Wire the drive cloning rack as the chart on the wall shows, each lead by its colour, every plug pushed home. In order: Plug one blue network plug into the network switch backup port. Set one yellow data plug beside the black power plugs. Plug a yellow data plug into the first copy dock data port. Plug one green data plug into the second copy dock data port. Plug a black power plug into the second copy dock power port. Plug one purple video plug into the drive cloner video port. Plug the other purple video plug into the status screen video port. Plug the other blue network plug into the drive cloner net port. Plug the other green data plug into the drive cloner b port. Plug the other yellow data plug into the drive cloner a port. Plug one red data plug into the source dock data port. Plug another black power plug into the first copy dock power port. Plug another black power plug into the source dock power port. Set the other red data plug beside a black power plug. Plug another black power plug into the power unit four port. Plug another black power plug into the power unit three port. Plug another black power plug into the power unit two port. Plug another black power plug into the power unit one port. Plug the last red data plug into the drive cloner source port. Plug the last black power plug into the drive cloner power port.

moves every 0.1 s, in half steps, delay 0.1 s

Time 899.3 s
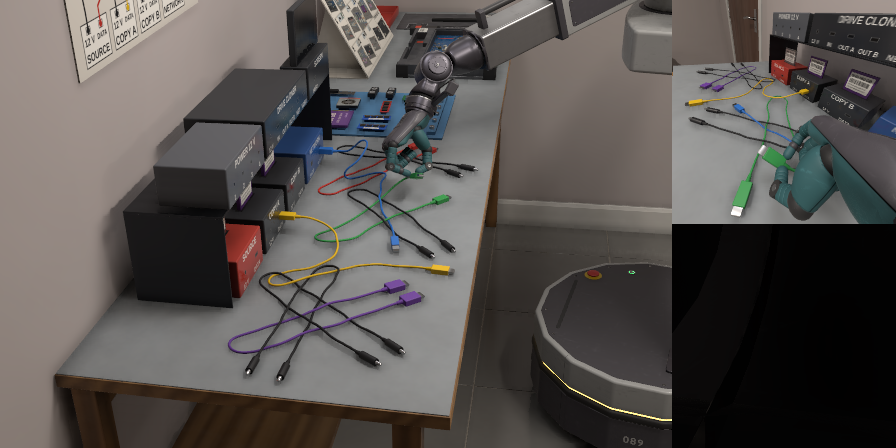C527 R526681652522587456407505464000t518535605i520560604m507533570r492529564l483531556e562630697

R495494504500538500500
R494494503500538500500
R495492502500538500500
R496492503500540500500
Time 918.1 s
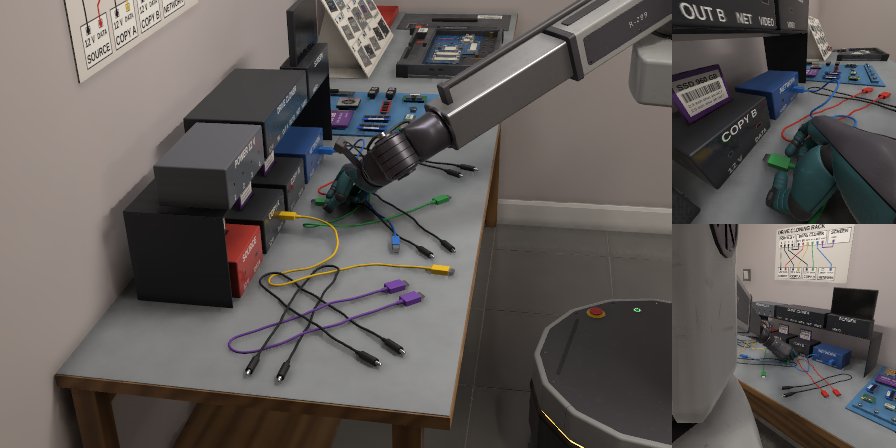C527 R483690646435576502508504600009t517528604i518568605m506536585r491530577l484530565e536645628

R500494509l496505509
R500480509499498502500l496505508
R501466503499496493500
R501458494498496483500l500501500
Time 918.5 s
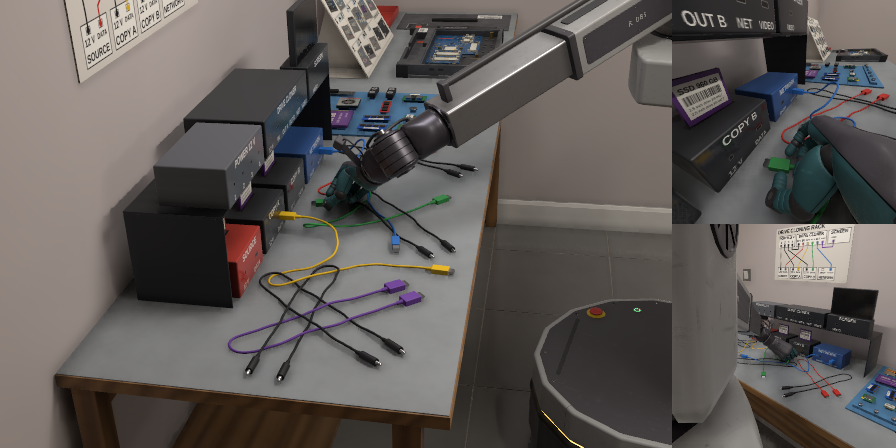C527 R482689647435576502509504600009t517528604i518568605m506536586r491533582l480534575e536643629

R501464489497496476500r500499498
R501478489497498476500r500499497l502498496
R501504494498498483500l502497495
R499522497499500490500r500499498
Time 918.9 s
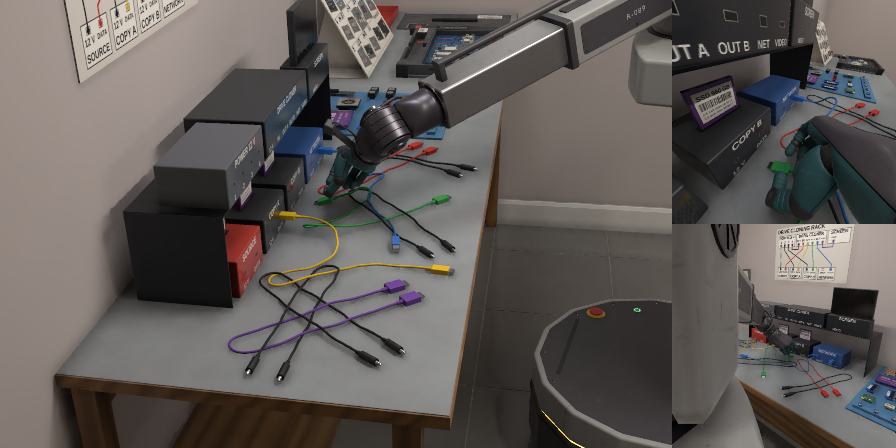C527 R483682645445584500507504600009t517528604i518568605m506536586r491533581l480535576e533633628

R499522502l501499498
R499508502l501500499
hold
hold
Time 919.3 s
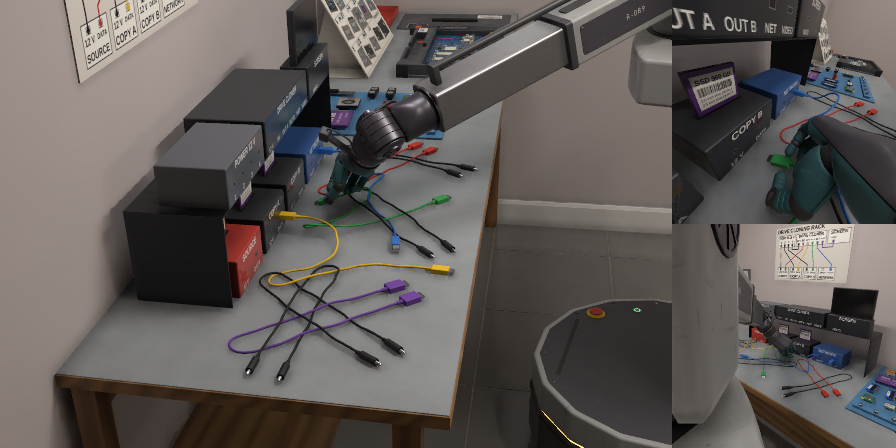C527 R484686644451587500507504600009t517528604i518568605m506536586r491532579l481532571e531635628

R499500502
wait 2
R497502510499502497500
R496508516498504495500
R494518520498506492500
R495524518499506493500
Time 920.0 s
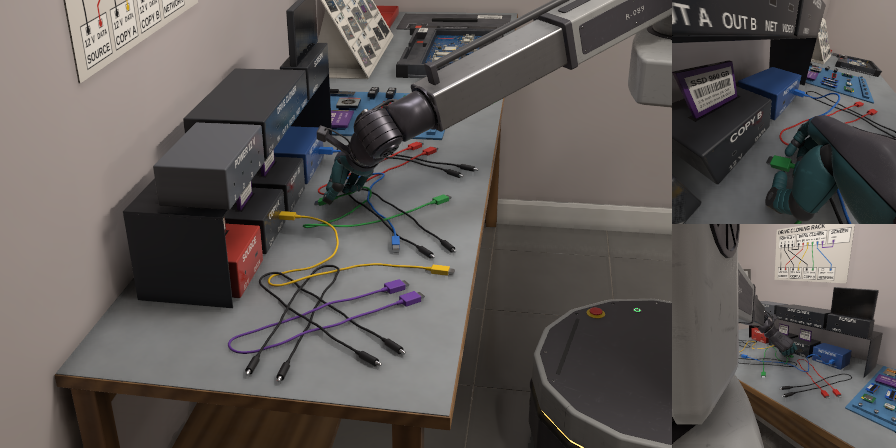C527 R483686645452588500509505599009t517528604i518568605m506536586r491532578l481532571e529635629

R496526512500504496500
R499524506
R501514503
hold
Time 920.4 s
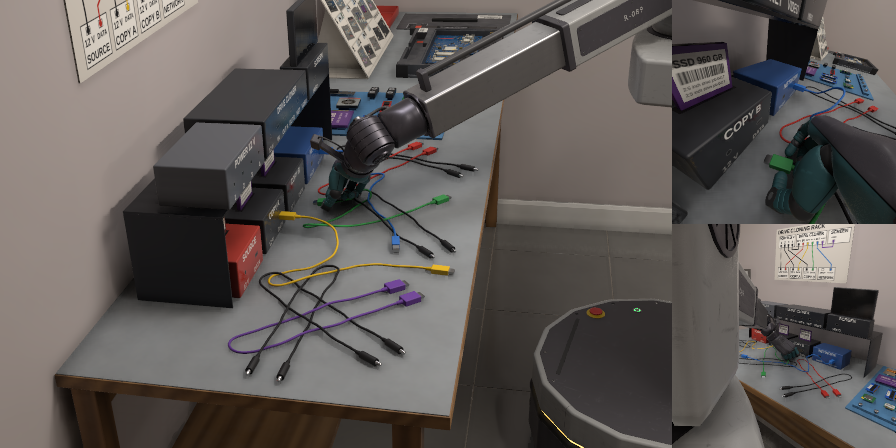C527 R483691648455589501512505599009t517528604i518568605m506536586r491532578l481532571e527639630

Rl501500500
R499502502
hold
hold
R499504502499498502500t500498500i499503501
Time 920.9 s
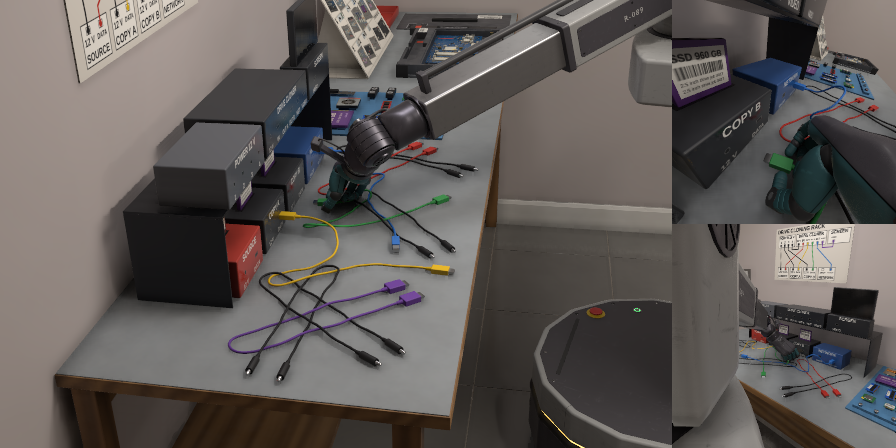C527 R483692648455589501512504599009t517528604i518567605m506536586r491532579l482532571e527640630

R499506502500494504500i499504501
R499506502500492504500
R501508503500494504500i499505502l501501501
hold
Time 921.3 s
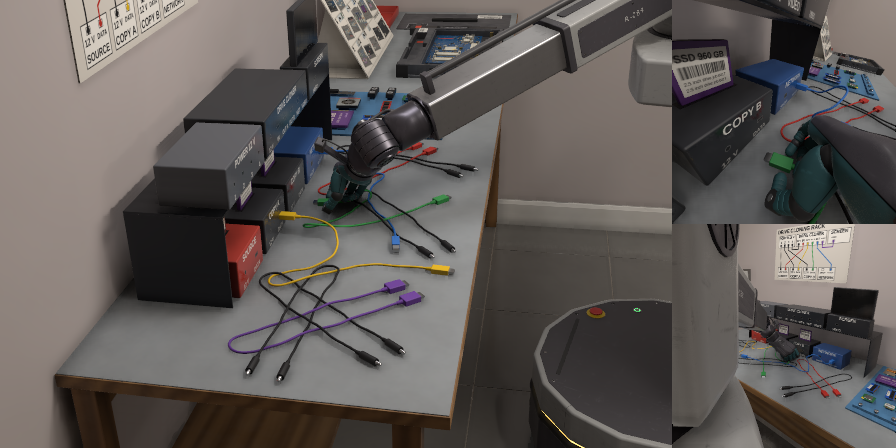C527 R483692648454589500509504600011t517526604i518567604m506536586r491532579l482532570e528640630

Ri498506503
Rr500500499
hold
Rt500502499i499502502
Rt500505499i500498501
R499508502t500505500i500497501
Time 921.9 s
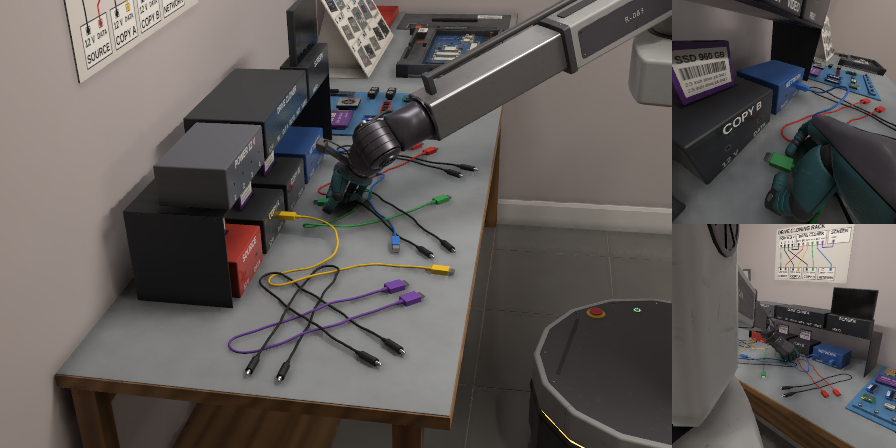C527 R483692648453588500507504600010t517527604i518567604m506536586r491532578l482532570e529641630

R499508502t500504500i500497501l500500501
Rt500503500i500497501
R498510499t500502500i500496501
R498512499t500502500
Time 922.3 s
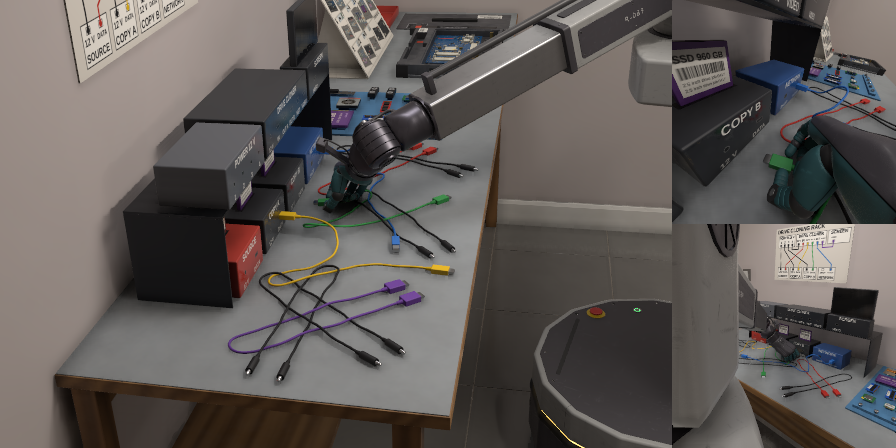C527 R483692648453588500508504600004t517532604i518566604m506536586r491532578l482532570e529641631

Rt500502500
Rt500501500i500496500
Rt500497500
hold
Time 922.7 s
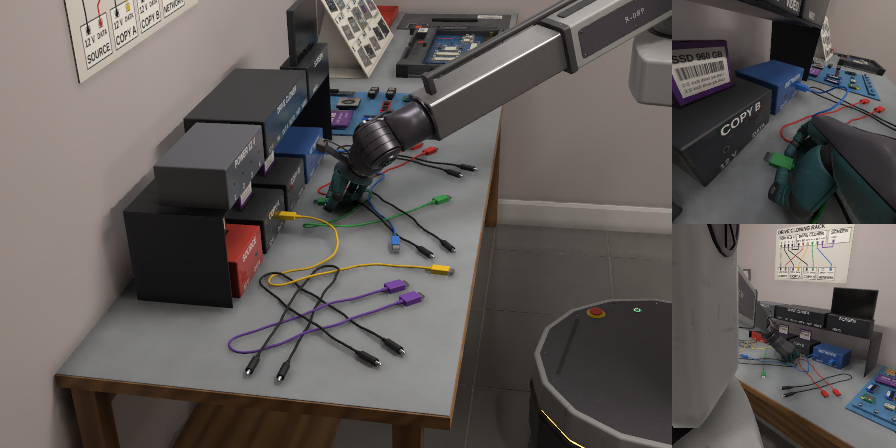C527 R483692648453588500508504600002t517533604i518565604m506536586r491531578l482532570e529641631

Rt500502499i500498500
Rt501511495i501491496m500499497r500499497l501500498
R498510499t502518491i503485492m500498496r500499496l501499496
Rt502519490i503483490m500498496l502499496
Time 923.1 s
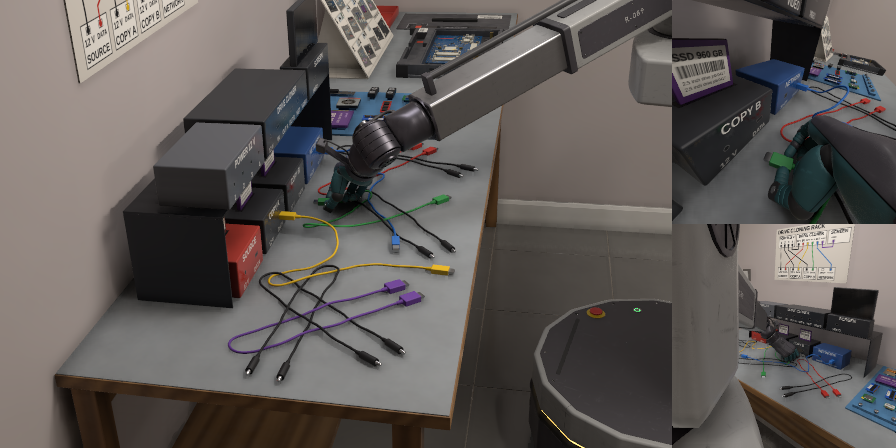C527 R483692648453588500507504600001t518534603i518562603m506536586r491531578l482532570e529641631

Rt502519490i503484491m500498496r500499496l502499496
Rm500498496r500499496l502500496
R497508501499500502500t502519489i502484490m500499496r500499496l501499496
Ri502483490m500499496r500499496l501499496
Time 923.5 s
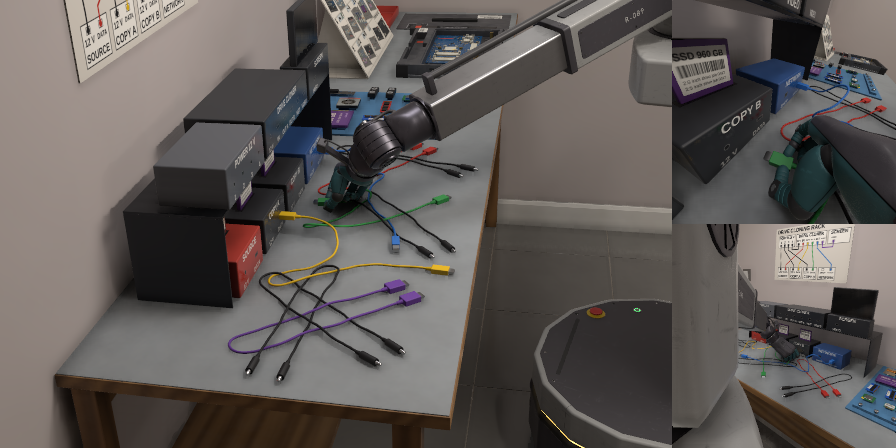C527 R483693648453588499507504600000t518535603i520561603m506534581r491531574l484531565e529641631

R497502501m501499496r500499496l500499496
R499492502m501499496r500499496
R501478507500504500500t502520488m500499496r500499496
R502466522497510501500t502519488i503484490m500499496r500499496l500501498
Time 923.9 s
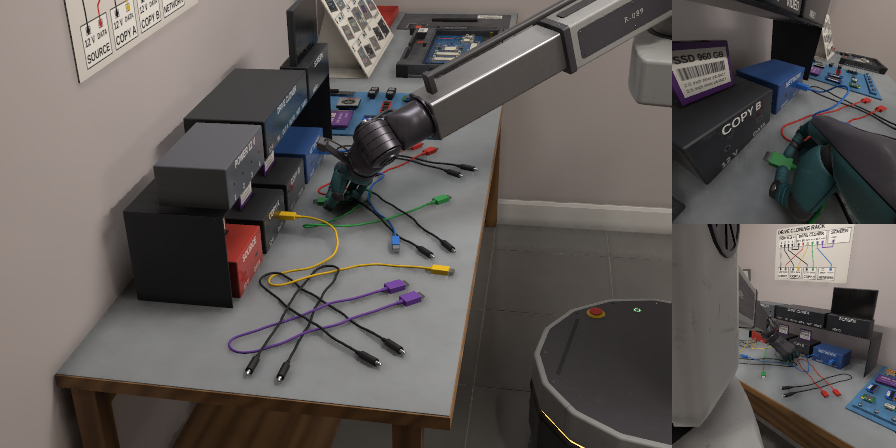C527 R483692648453588499507505600000t518535604i519561603m507532575r492529569l483530559e529640631

R500468534497516501500t501515491i502488493m500499496r500500496
R493480542497518501500t501510495i501492497m500500496r500500496l501501498
R483494536497516501500r500500496l500501499
R473502524m500501498r500500496
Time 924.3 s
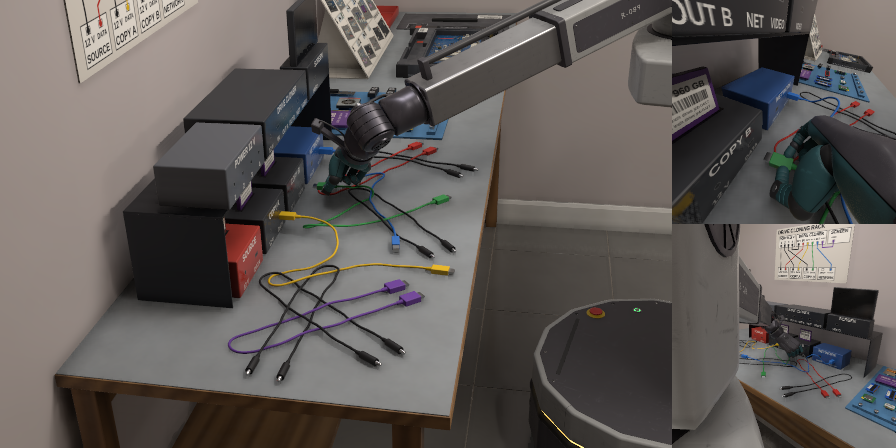C527 R482686655452588503518507598000t517535604i518562604m507531570r492529566l483531557e527635635

R475504512i502491495
R486502504
hold
hold
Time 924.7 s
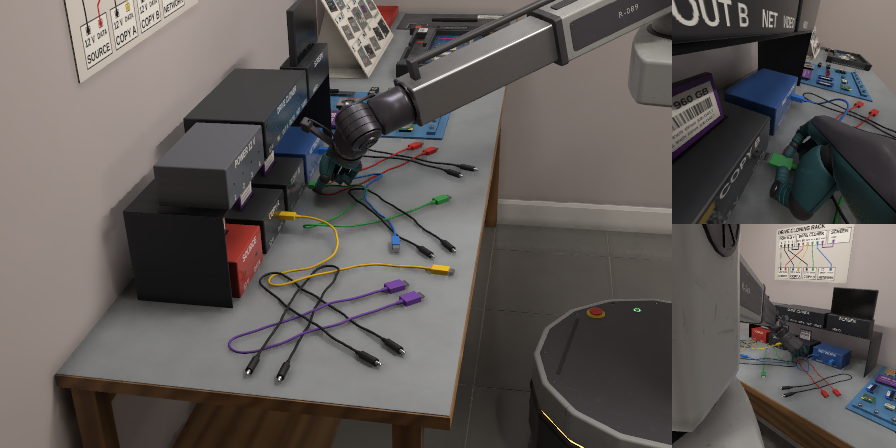C527 R478687657452588503520507598000t517535604i519562604m507532569r492529564l483531556e522635637

hold
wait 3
R496498503499504502500
R494496503499506502500
R492494502499508502500
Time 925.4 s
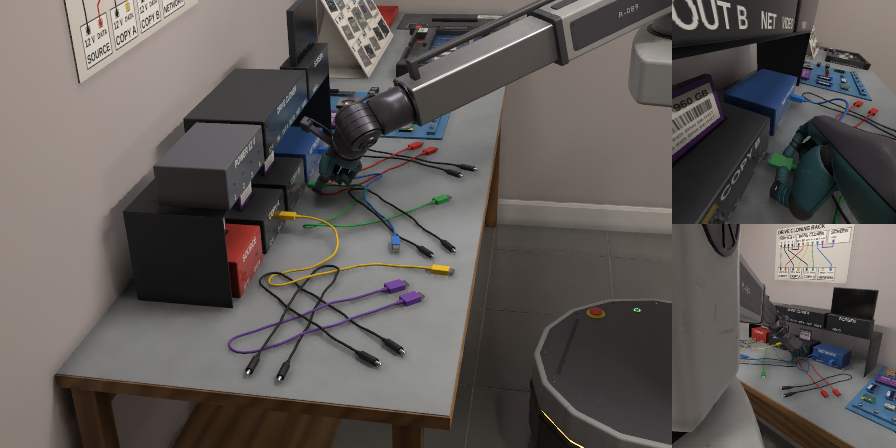C527 R478687657452587504521507597000t517535604i519562604m507532569r492529564l483531556e522635637

R492494502499508502500
R492496502
R491498504
R490500506
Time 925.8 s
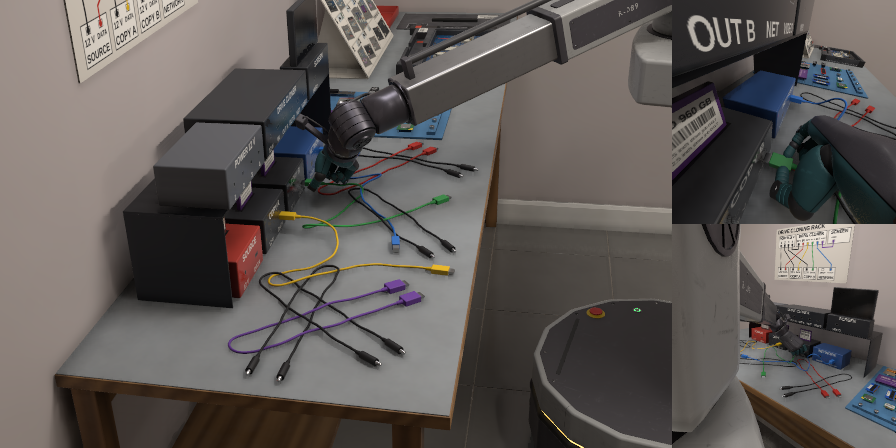C527 R476686657451587506526508596000t517535604i519562604m507532569r492529564l483531556e520634636

R491500504
R494500503t502511494i501490495m500500501
Rt503513493i502488494
Rt503515491i502487492
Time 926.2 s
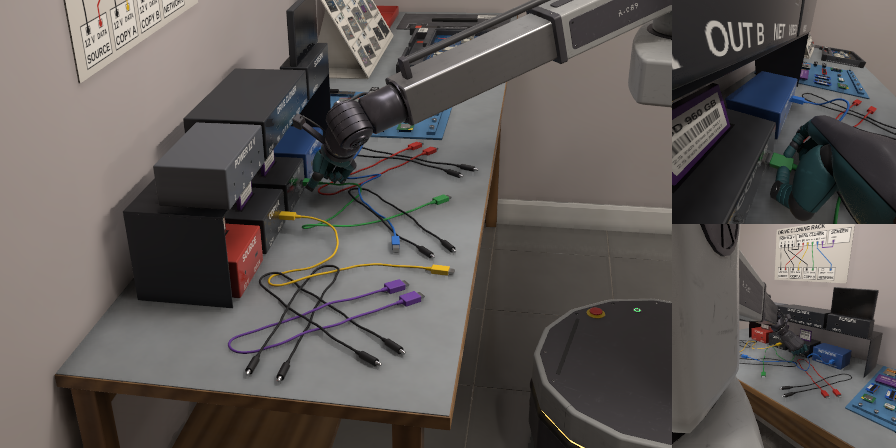C527 R475685657451587506526508596000t516535604i519562604m507532569r492529564l483531556e518634636

Rt504517490i503485491
Rt504519488i504483489
Rt504520487i504482488
hold
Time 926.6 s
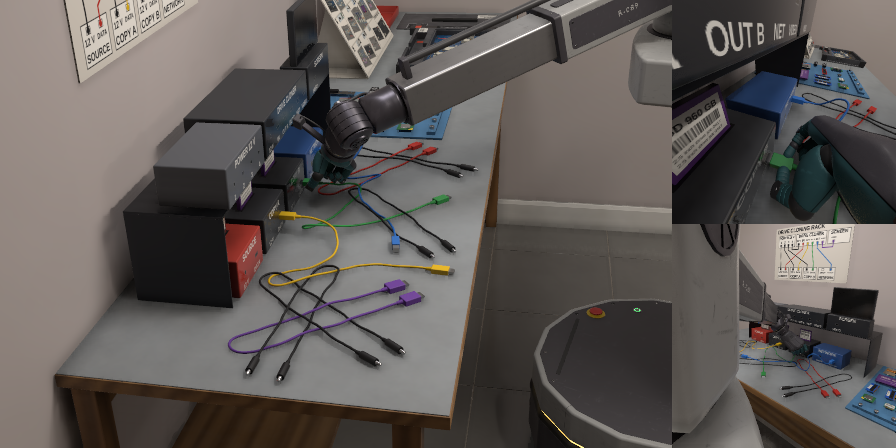C527 R475685657451587506526508596000t516535604i519561604m507532570r492529564l483531556e518634636

hold
R493500505499500502500i504483489
R488500505
R486500506500500504500
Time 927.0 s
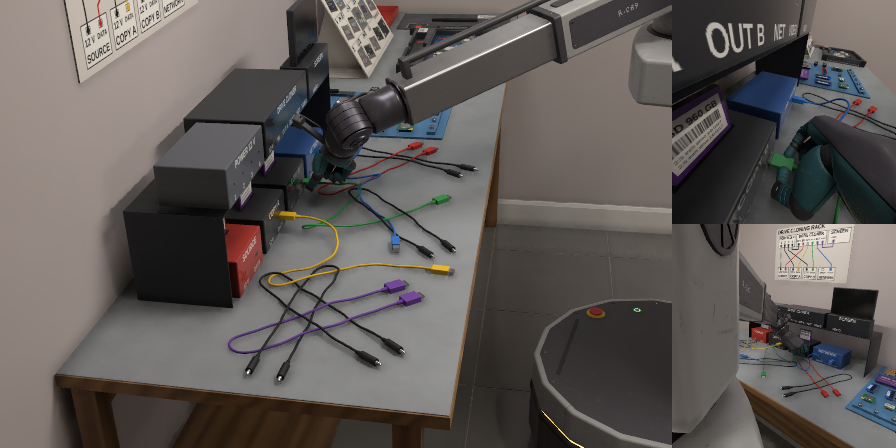C527 R475685657450586506526509596000t516535604i519561604m507532570r492529564l483531556e518634636

R483502507
R481502506501500503500
R479502505501500503500
R477502506501500503500
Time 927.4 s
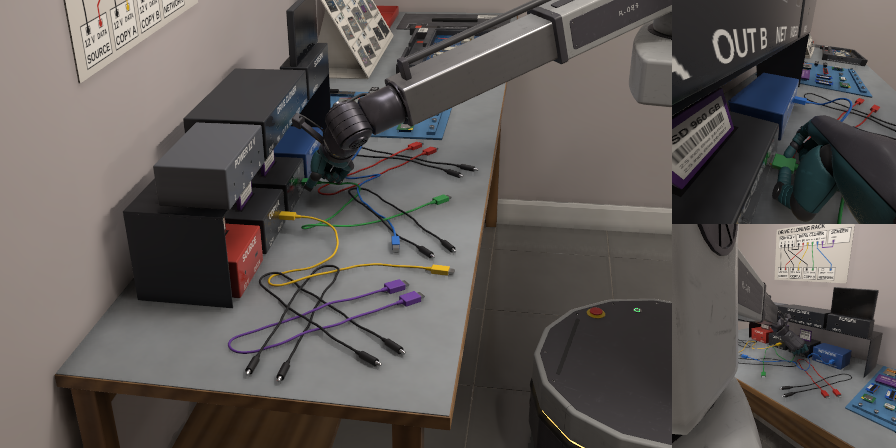C527 R474685657448585506526509596000t514536604i518561604m507532570r492529564l483531556e518635636

R477502506501500503500
hold
R489502503
R496502503500498500500
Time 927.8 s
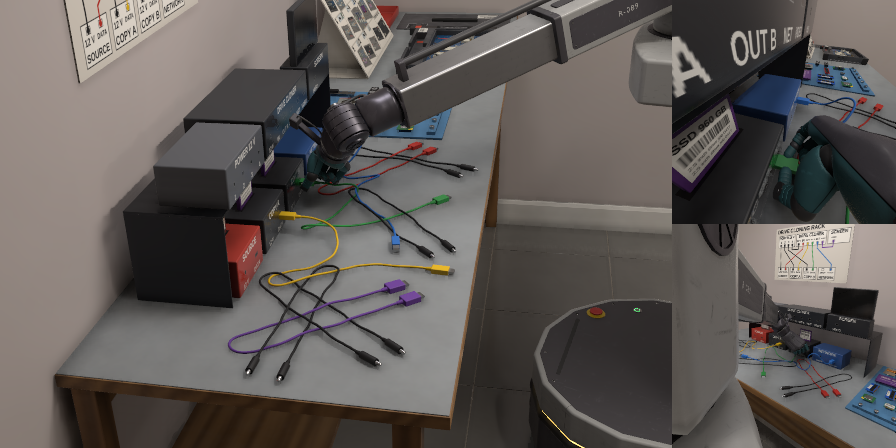C527 R472685658447584507526509596000t514536603i518561604m507532570r492529564l483531556e516636636

R504502500
R504502500
hold
hold
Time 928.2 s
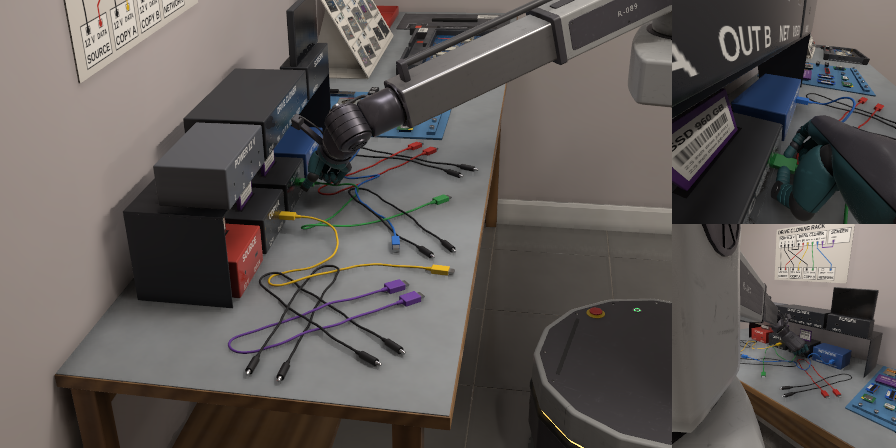C527 R473685658446584506525509596000t516535604i519561604m507532570r492529564l483531556e518636636

Rt504518489i504484490m500500501r500500501l500500502
Rt503509495i502492496m500501507r500501506l501500507
Rt502498500i500502501m499503514r500501507l500499509
Rt501493500i499506501m499503510r499502511l500501512
Rt500492500i498507501m499503509
Rt501493500m500501505r499502506
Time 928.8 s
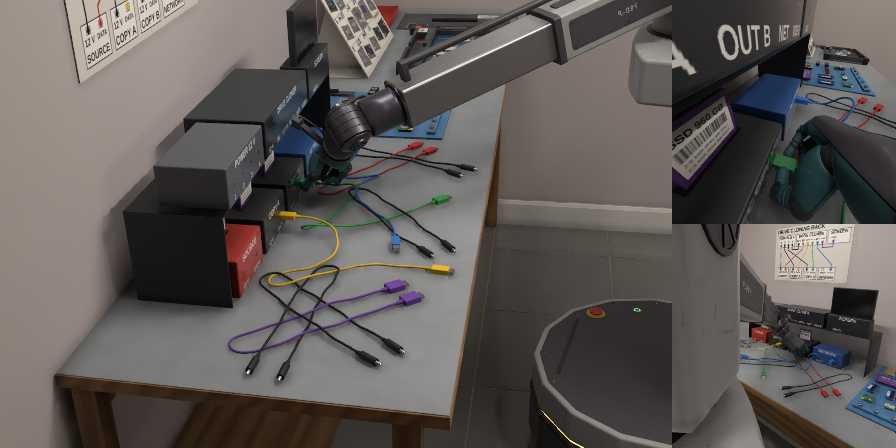C527 R473686657447584506525509596000t517534604i519563604m507534579r492530570l483531562e518636636

Rt500498500i499502501m500501505
Rl500501502
R506494501t500501500i500499500m500501501r500500501
R514484499
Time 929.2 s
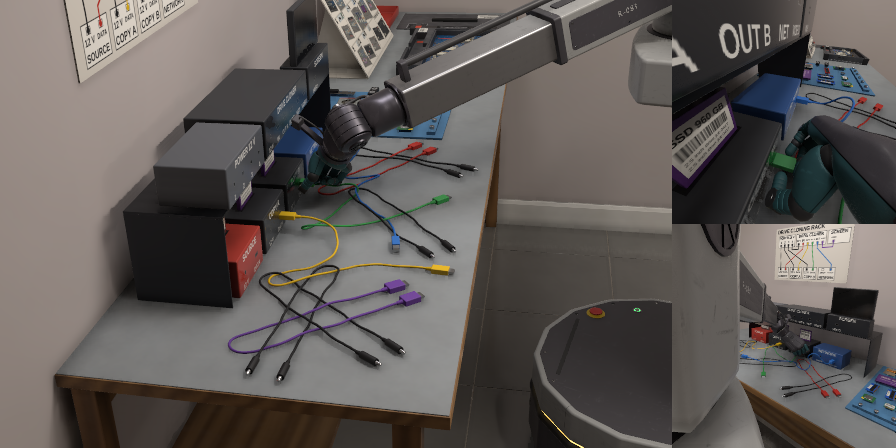C527 R473686657447584507526509596010t517527604i517568606m506536587r491532578l482532569e518636636

R526472494
R541462491501498498500r500500499
R554460488502496496500
R561460488503494495500
